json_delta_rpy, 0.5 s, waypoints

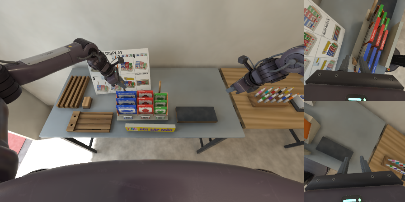R 512 -399 290, 38 0 -92, 52 -83 21, 34. L 604 167 208, 11 -39 -92, -96 -27 0, 30. Base. Head 0 57. Camera 127 -1 775, 54 0 -84, 0 -100 0

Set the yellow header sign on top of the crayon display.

{"right": {"position": {"x": -0.3, "y": 0.2, "z": 0.3}}, "left": {"position": {"x": -5.2, "y": 13.1, "z": 43.0}, "rotation": {"roll": 0.1, "pitch": 0.0, "yaw": -0.2}}, "base": {"forward": 0.1, "left": -0.1, "turn_left": 0.0}}
